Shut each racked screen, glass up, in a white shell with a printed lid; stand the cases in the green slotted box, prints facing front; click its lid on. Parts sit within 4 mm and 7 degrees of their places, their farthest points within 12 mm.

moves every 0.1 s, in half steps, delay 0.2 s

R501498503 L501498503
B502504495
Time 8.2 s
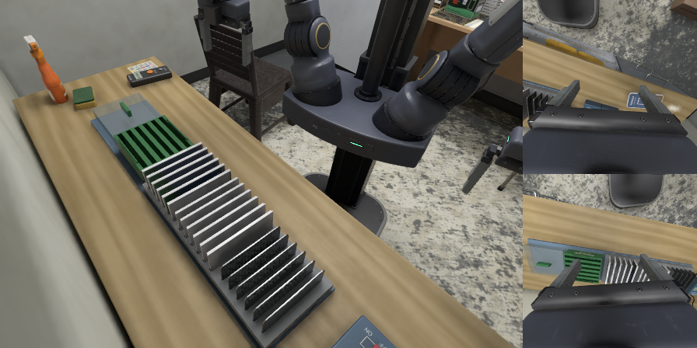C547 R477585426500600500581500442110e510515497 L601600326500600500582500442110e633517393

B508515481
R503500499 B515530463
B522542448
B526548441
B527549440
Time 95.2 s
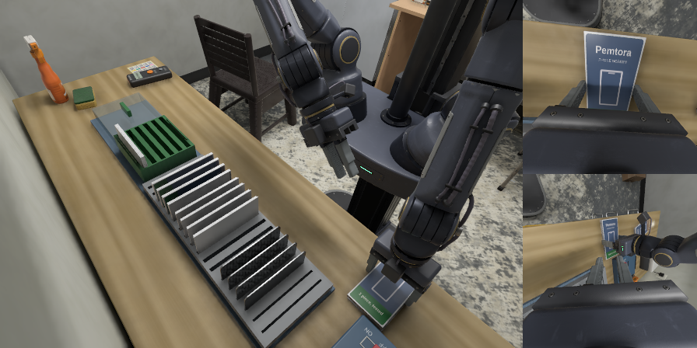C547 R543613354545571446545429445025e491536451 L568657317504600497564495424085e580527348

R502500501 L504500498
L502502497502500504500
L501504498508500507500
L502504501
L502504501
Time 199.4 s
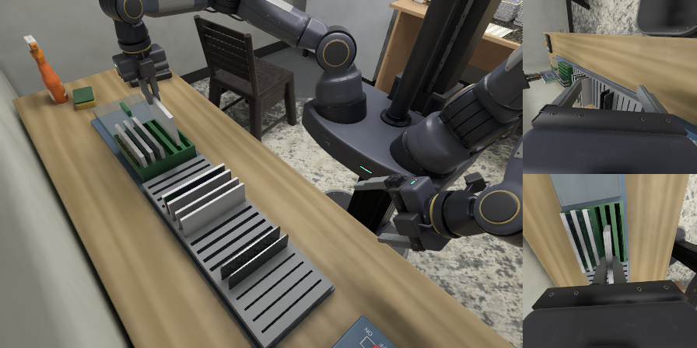C547 R427613420504600499580497560010e474565480 L550616335455571554545570445103e609519348

R486500508501496503500
hold
hold
hold
hold
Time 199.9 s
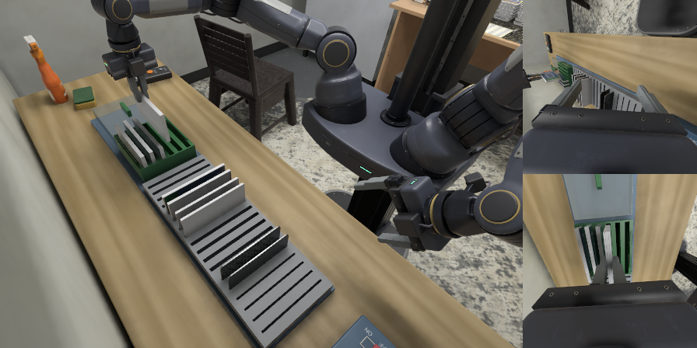C547 R420615423500600500577500564010e473567480 L550616335455571554545570445103e609519348

hold
R505496499
hold
hold
hold
hold
hold
hold
hold
R502498501
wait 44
R503510499497500498500
R504524498496500495500
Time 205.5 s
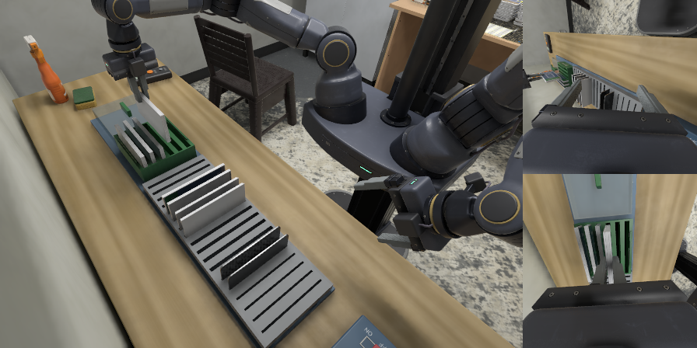C547 R420615423500600500577500564010e474567480 L550616335455571554545570445103e609519348

R503536499496500495500
R502542501
R503534502
R503522502
R503510499
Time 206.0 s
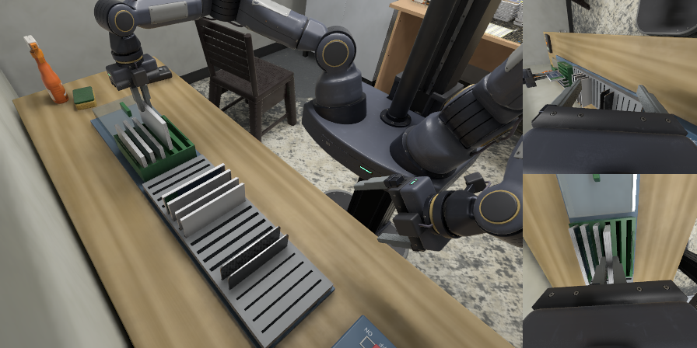C547 R420623423503600498577499564010e473570481 L550616335455571554545570445103e609519348

R502506501498500499500
R503502502
R506500506
R506498506
R503498506
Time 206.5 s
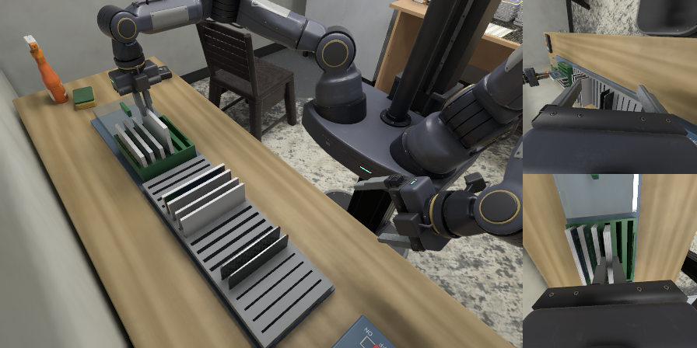C547 R420626423503600497577500564010e472572482 L550616335455571554545570445103e609519348

R500498504e494510494
R496500502503500499500
R499502502504500500500
R503502499503500502500
R504500498504500505500
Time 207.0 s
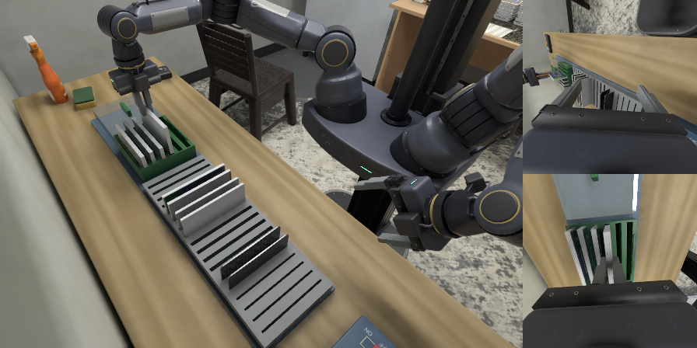C547 R420626424503600497577499564010e472573482 L550616335455571554545570445103e609519348

R504502498
R504500498
R504498500502500501500
hold
R503498499
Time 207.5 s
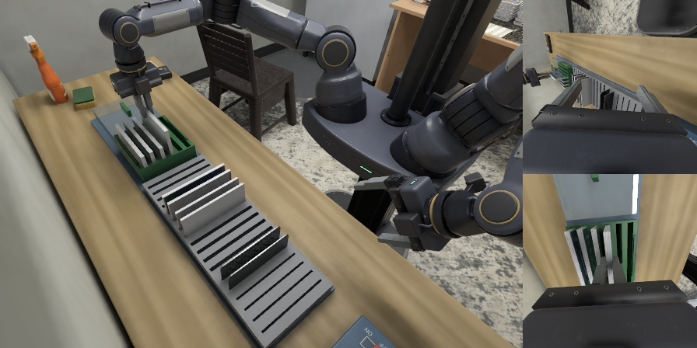C547 R420627423501600500577499564010e472573482 L550616335455571554545570445103e609519348

hold
R503494499
R502486501
R502480501
R502480501
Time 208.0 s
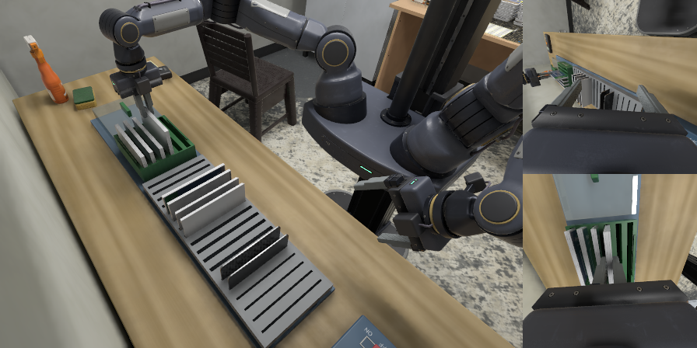C547 R420627423501600501577499564010e472572481 L550616335455571554545570445103e609519348

R503484502
R503498502
R502508501
R502510501
R500504500
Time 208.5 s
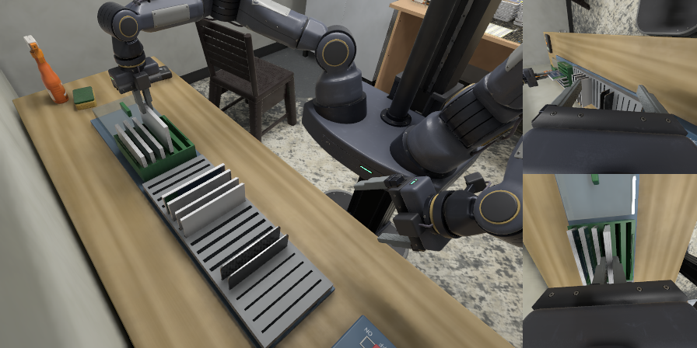C547 R420624424501600501577499564010e473571481 L550616335455571554545570445103e609519348

R498502499
R497500498
R498500499502500501500
R499498502
R501500505
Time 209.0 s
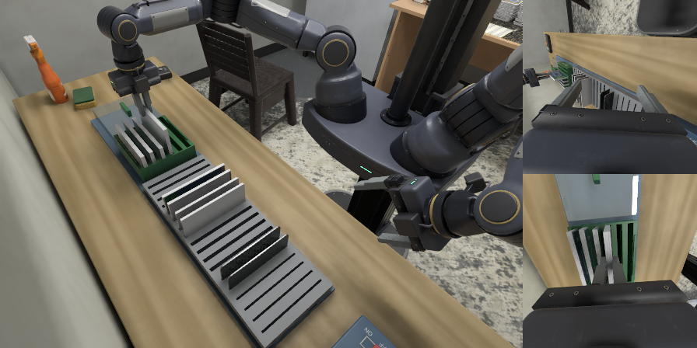C547 R419626423501600501577499564010e472572481 L550616335455571554545570445103e609519348

R502500508
R503502506503500502500
R502502504505502503500
R503502502507502504500
R503502502506500506500
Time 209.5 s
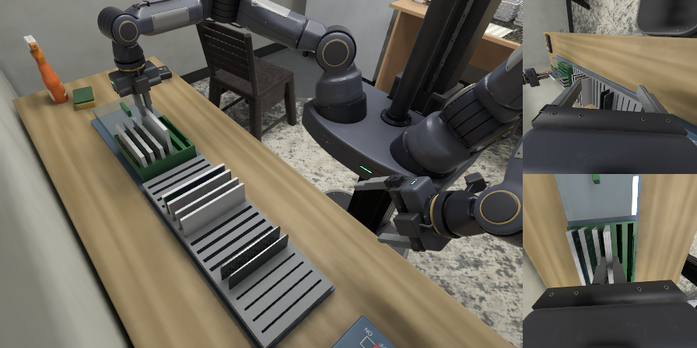C547 R420626423500600501576499564010e472572481 L550616335455571554545570445103e609519348

hold
hold
hold
R500500504
R501510503499502497500
R502520501498502496500
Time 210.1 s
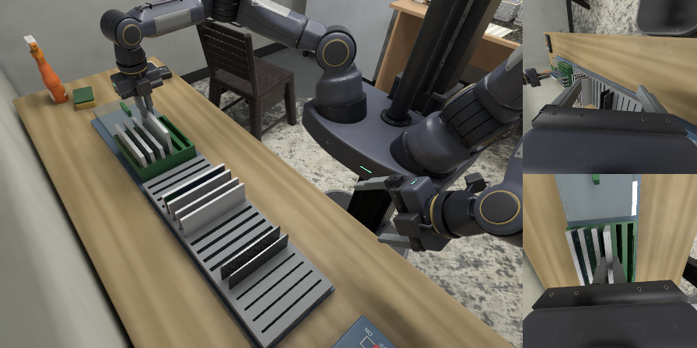C547 R420627423498600503577499564010e472571481 L550616335455571554545570445103e609519348

R502532501498500496500e495524501
R504538500e494530503
R504536500
R504528500
R502518501
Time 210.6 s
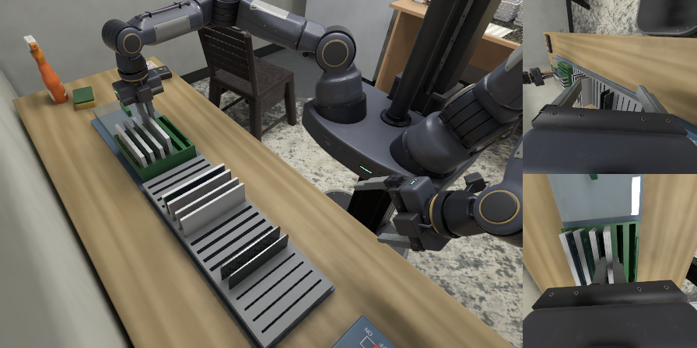C547 R420633423500600502577498564010e471575481 L550617335455571554545570445103e609519348

R502510501500500500510
R502502501500500500506
hold
hold
hold
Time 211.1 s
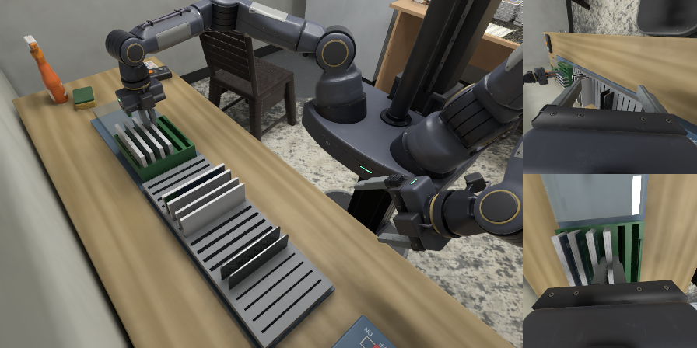C547 R420638423501600501577499564010e471577482 L550616335455571554545570445103e609519348

hold
R502496501
R502484501
R504470498
R512448486500492500500
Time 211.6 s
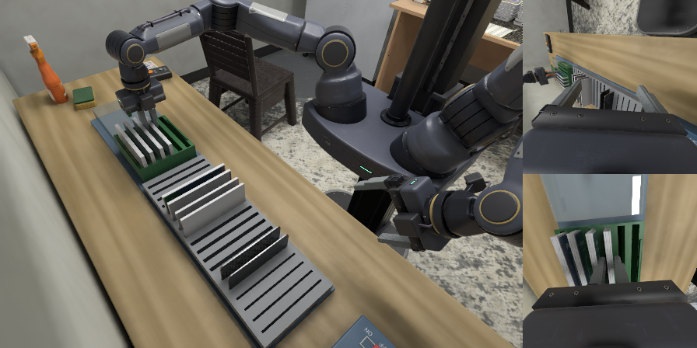C547 R420638423501600502577498564016e471578482 L550616335455571554545570445103e609519348

R521438471500482500500
R538452441500464500500e497486468
R552478417500448500500e491502458
R561496406500442500500e489506450
R564496400498440499500e492502445
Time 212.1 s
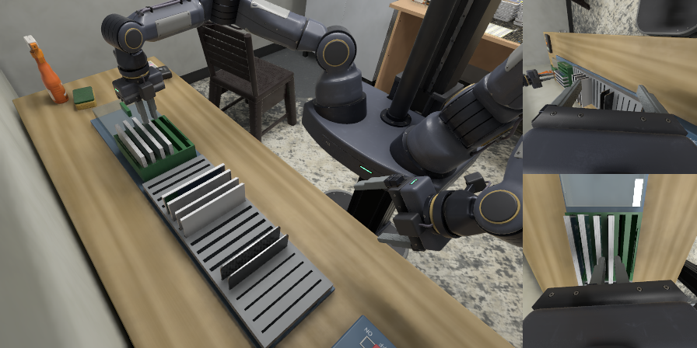C547 R424627417500600502568498574016e471572478 L550616335455571554545570445103e609519348

R566496400498438499500e492508438
R565496401498438499500e493510432
R565496401498438499500e496510426
R562496404500440500500e501508422
R563496402498440499500e504510417
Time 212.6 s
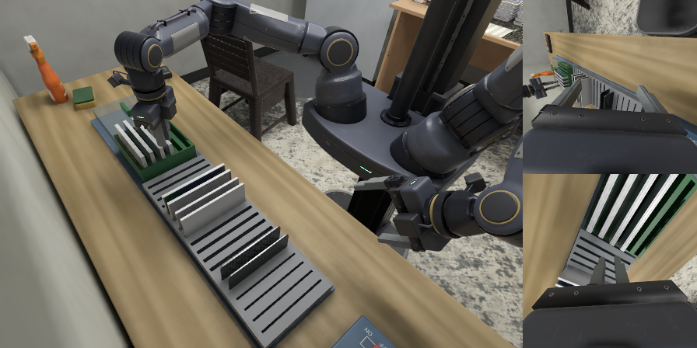C547 R440626392500600501520499598016e469574464 L550616335455571554545570445103e609519348

R562496404497442501500e507512419
R562496404497440501500
R563496402497440501500
R556504414500446500500
R549514426500454500500e522518425
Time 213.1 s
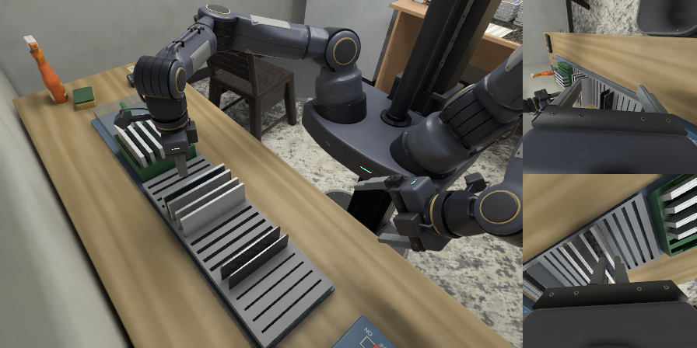C547 R456626366500600500466500594016e471576442 L550616335455571554545570445103e609519348

R532522452498470499500
R516526477498484499500
R504518498
R502506501
hold
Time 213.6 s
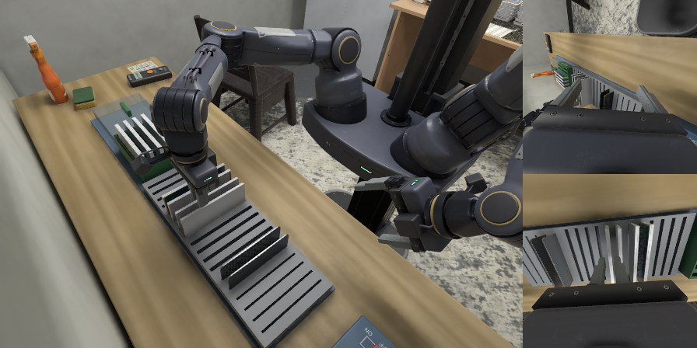C547 R466630350500600500436500577016e475579427 L551617334455571554545570445103e609519348

hold
hold
hold
R500498504
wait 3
R502510501
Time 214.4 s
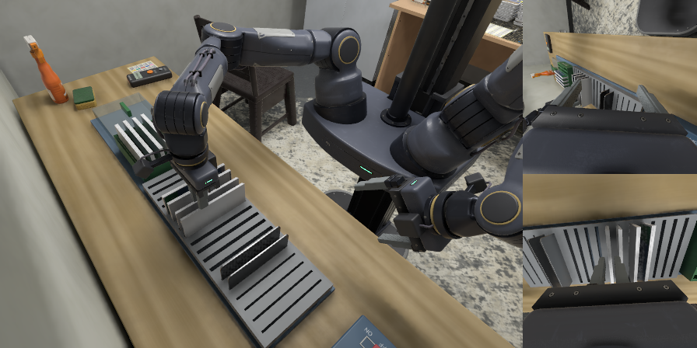C547 R466631350500600500436500577016e475579428 L550617335455571554545570445103e609519348

R502522501
R502528501
R501528503
R501524503
R501518503
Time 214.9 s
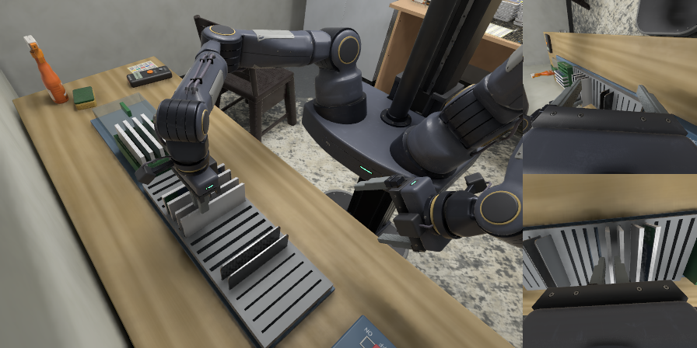C547 R466635350500600500436500577016e475581428 L550617335455571554545570445103e609519348

R500512500
R500508500499500502484
hold
hold
hold
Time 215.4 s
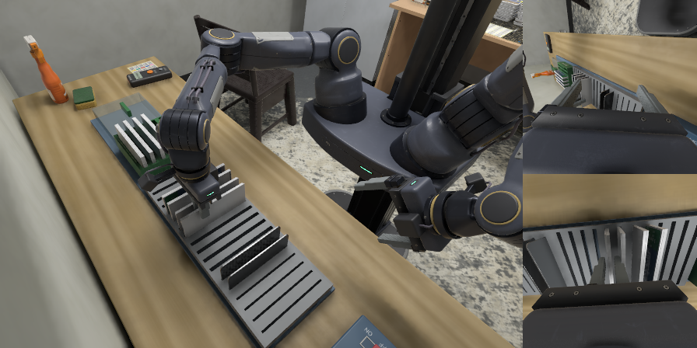C547 R466640350500600500436500577016e474583428 L550617335455571554545570445103e609519348

hold
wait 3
R501496503
R501486503
R501470503e503492495
R501442503e506482494
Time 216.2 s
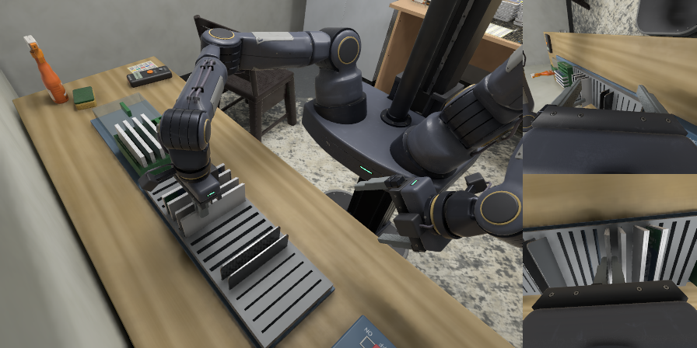C547 R466639350500600499436500577007e474583428 L551617335455571554545570445103e609519348

R501420503
R502402504500502500500
R508404502500510500500
R524428502500530500500
R542456503501554498500e508478498
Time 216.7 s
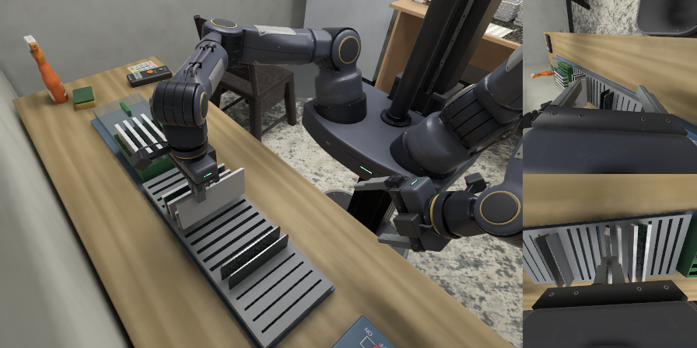C547 R466624350500600500436500577007e476576427 L550617335455571554545570445103e609519348

R555484504501572498500e503492499
R560500504500580500500e501494503
R563506503500584500500e501492505
R564506504500588500500e502490504
R564506504499588497500e504490498
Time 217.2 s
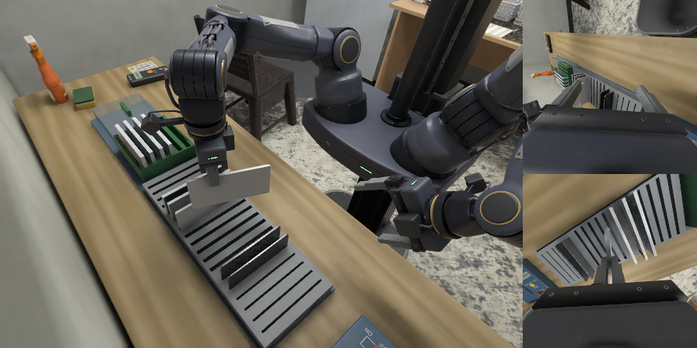C547 R476614350500600500479500598007e478570427 L550617335455571554545570445103e609519348

R563506503499586497500e504490500
R564506504500586496500e506488497
R564506504501584494500e506492494
R567506504500584491500
R567506504501586487500
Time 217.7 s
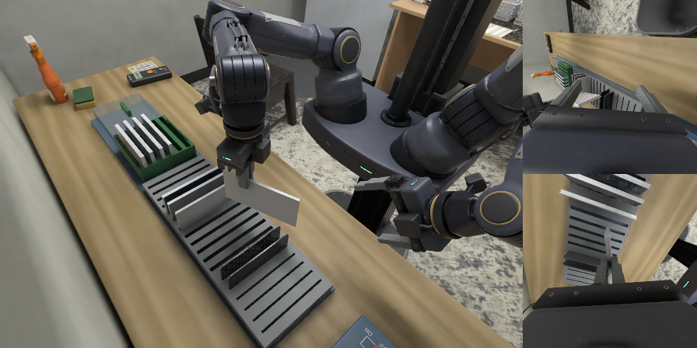C547 R493616351501600500554500584007e479566428 L551617335455571554545571445103e609519348

R567506504500586484500
R567506504501586482500e500494504
R566504501499582481500e498498508
R566504501498584478500e498494512
R564504500498582478500e498490515
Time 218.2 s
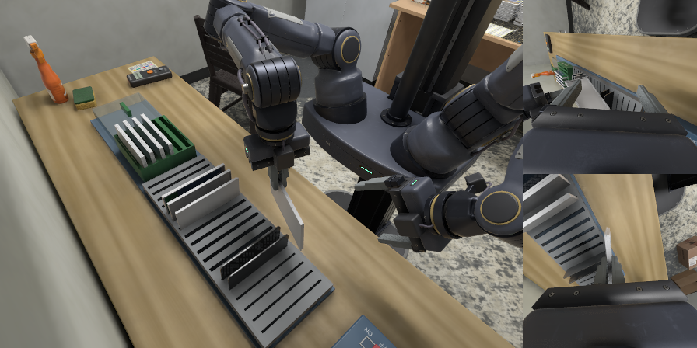C547 R510618351511599496596491525007e480563428 L551616335455571554545571445103e609519348

R566504501498584478500e500484516
R567504499497584477500e504478516
R565504498495578476500e506474517
R566504496487564470500e498486524
R569502496478548467500e488498533 L501500503
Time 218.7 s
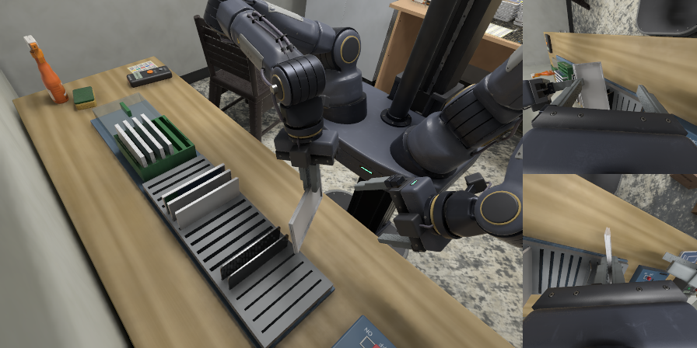C547 R527620351521596482585473454007e480559432 L551617335455571554545571445103e609519348

R565500495468526463500 L496506507
R560498495462510465500 L490512513
R546496496466502471500 L488516516
R535496499473500478500 L490518517
R519496499 Le483502497
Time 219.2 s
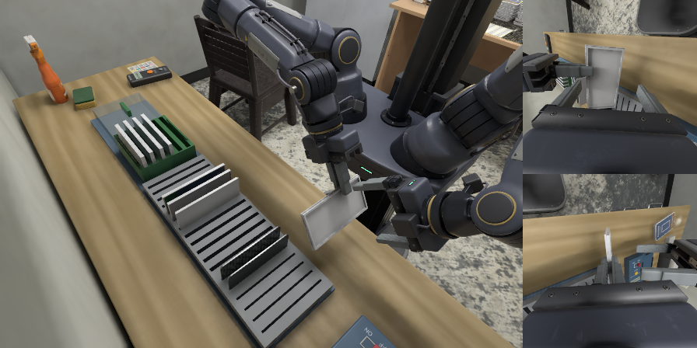C547 R543620349537581454552441438007e477560439 L550618335455571554545570445103e608519347

R507498499496498495500e493514501
Re496512500
R501500503500500500500
hold
L501498503
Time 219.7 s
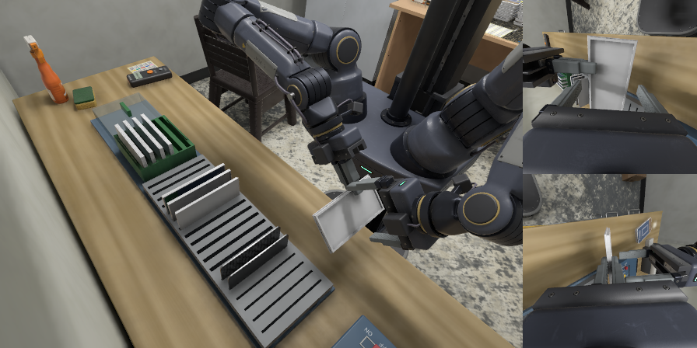C547 R548620349546571446545429446007e475564442 L548620337455571554545571445103e606519347

L498500503
L490510510
L481518517
L483520518
L488516516
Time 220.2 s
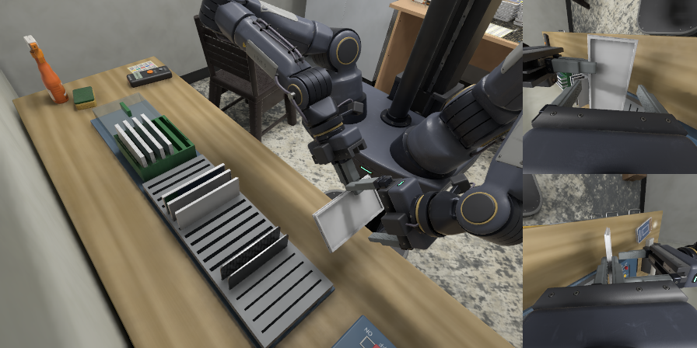C547 R548620349545571446545429445007e475563442 L547621338455571554545571445103e605520347

L494510510
L496504507500500500476
hold
L501500503
hold
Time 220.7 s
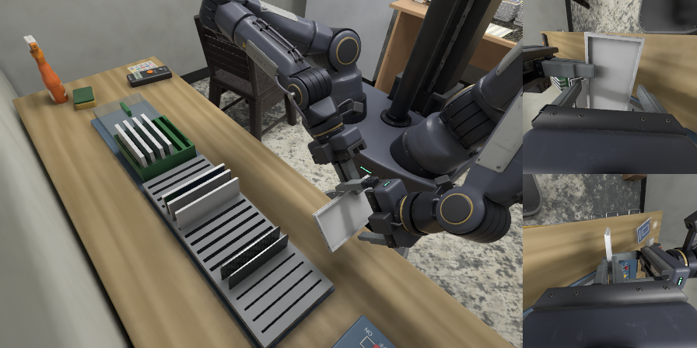C547 R548620349545571446545429445007e475563442 L544625341455571554545571445103e602521346

hold
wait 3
R502498501500500500513 L502498501500500500493
L502498501500500500504
hold
hold
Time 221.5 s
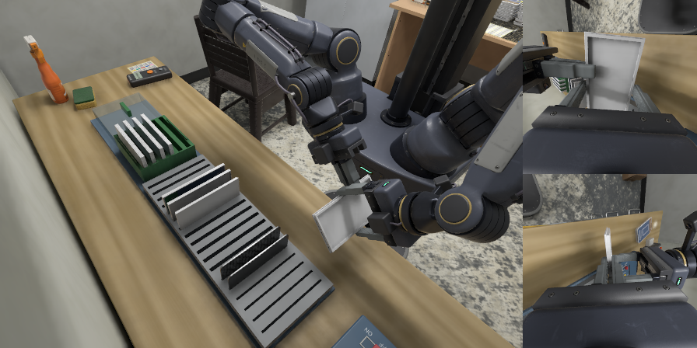C547 R548620349545571446545429445007e475563442 L544625341455571554545571445085e602521346

hold
R501500503
R500498504 L502500501
R495490509 L507508495498500499500
R486482513501500503493 L515518486495500497500
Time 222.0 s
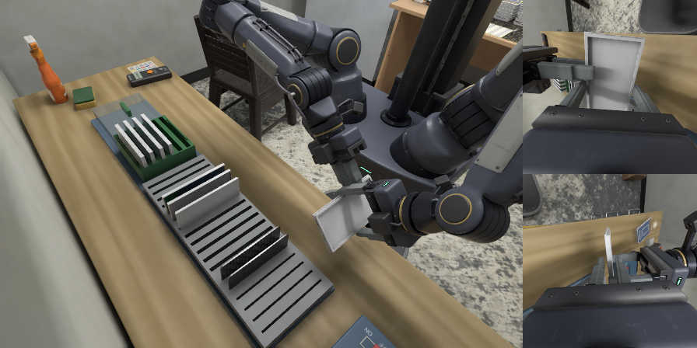C547 R548620349545571446545429445020e475563442 L544625341455571554545571445085e602521346

R465482510508500507500e495502518 L525532473485500489500
R447486500515500513500e498500503 L534544464476500482500
R440502484524500518500e507496476 L538550462472500477500
R439516470528500523500e517490450 L541550461471500474500
R438524463529500526500e522492437 L539548460469500473500
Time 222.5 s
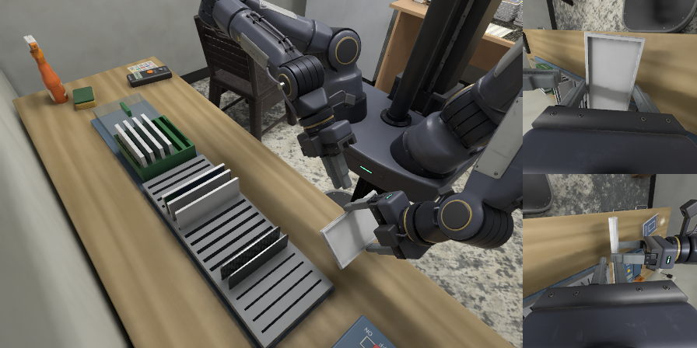C547 R540617350540577451550437441013e474563445 L550633335462581545551559438085e600522345

R438524463529500526500e524494433 L539546460468500475500
R437522464529500526500e529498429 L541546461470500476500
R436522463529500526500 L541544461470500476500
R437522464529502526500 L539544460470500476500
R436524463529502526500 L539542460468500475500
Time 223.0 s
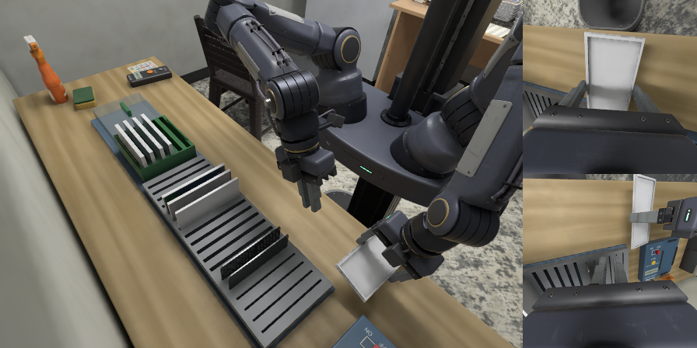C547 R523623340522594474561467428013e480561429 L560646324482596522561528426085e592522347

R439530465527500525500 L532534468475498479500
R445538471525500521500 L524522479483500486500
R465536480515500513500 L513512489491500492500
R484530491507500508500e509524475
R496516500 L501498503
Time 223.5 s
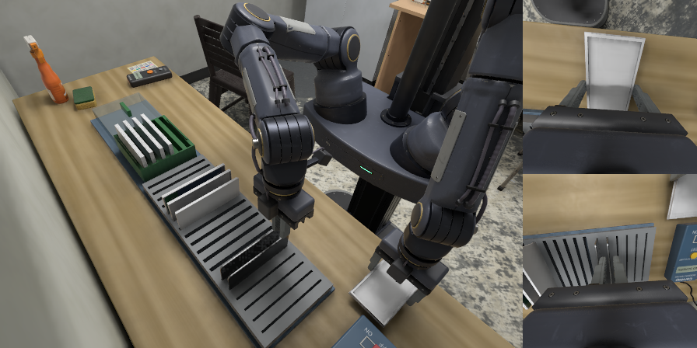C547 R508631331502600499564498423013e491564410 L568655316499600501564501423085e580526350

hold
hold
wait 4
L498498503
hold
hold
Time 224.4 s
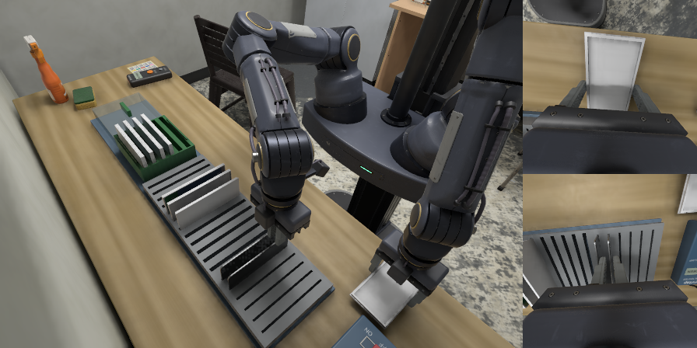C547 R507634330500600500564500423013e492567407 L568655315500600500564500423085e579527350

L502498501
hold
R501504503 L502504501
R501514503 L501514503
R500524500 L501520503
R500526500 L502516501
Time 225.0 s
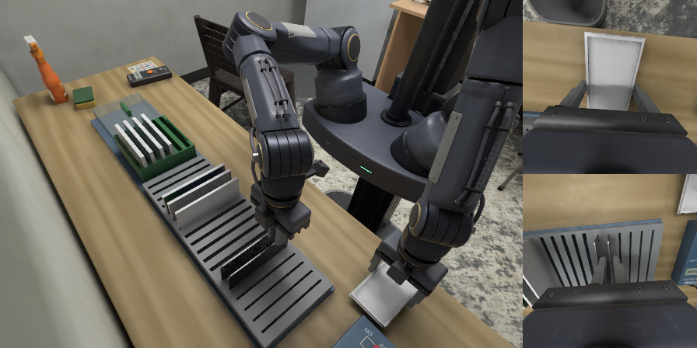C547 R507635330500600500564500423013e492567407 L568656316500600500564500423085e579527350

R501522503 L502510501
R501520503 L501506503
R501516503 L501504503
R499510502
R501502503500500500487 L501498503500498500510
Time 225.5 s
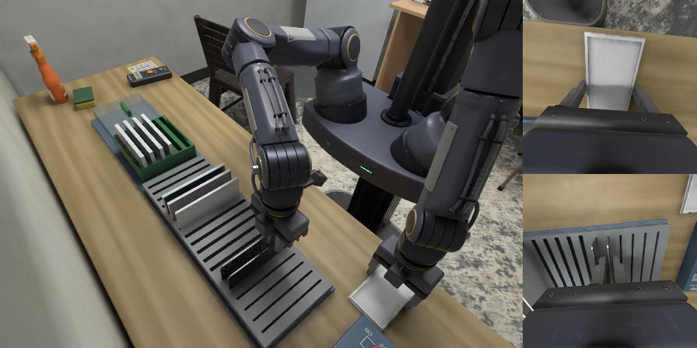C547 R507641330500600500564500423013e492569406 L568659316500600500564500423085e577529347

L501498503498500499507
hold
L501500503500500500500
L502500501
hold
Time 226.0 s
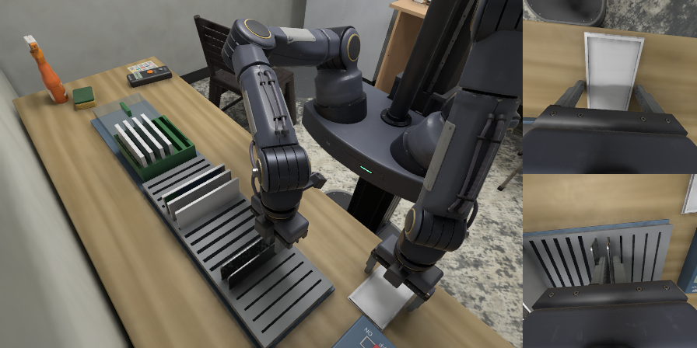C547 R507642330500600500564500423009e492570406 L568659316500600500564500423095e577529347

hold
hold
R501492503 L500494500
R501480503 L501484503
R502458501 L497466505501500503497
R502432501e507476504 L494444510508500507497e533470528
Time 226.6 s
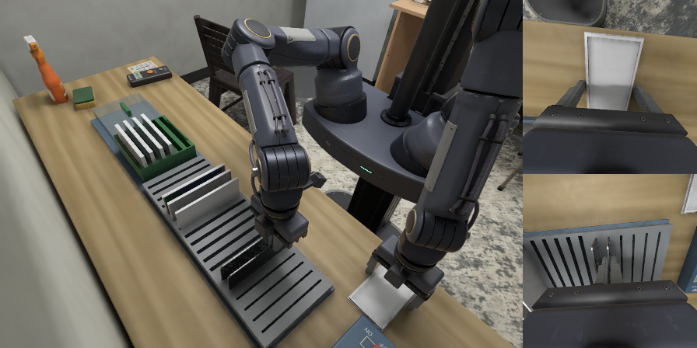C547 R507641330500600500564500423003e492570406 L568659316500600500564500423092e577529347

R507412504497500498500e505468512 L487436518515500511500
R516404509494500494500e502462522 L479436525522500517500
R534424517487500490500e488464537 L474440529525500521500
R556460527478500483500 L473442531527500525500
R570492535472500477500 L473444531528500523500
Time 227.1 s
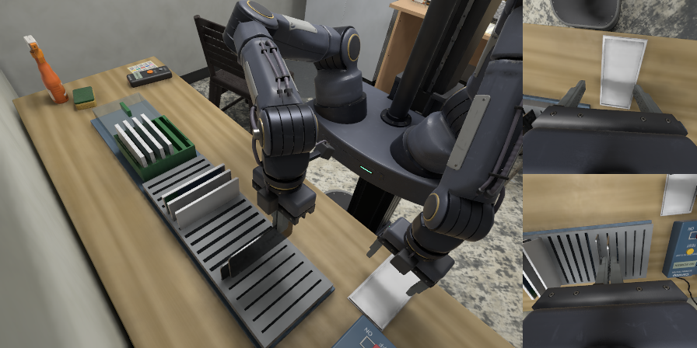C547 R509622331502600497564496423003e493562409 L564645319490599512564515424089e587522352

R578500537471500474500 L473442531528500523500
R579502536471500474500e462504563 L473442531527500522500
R580504537469500473500e463512562 L476442530527500522500
R578504537469500473500e465518558 L474442529527502522500
R576502536471500474500e470516552 L474442529527502522500
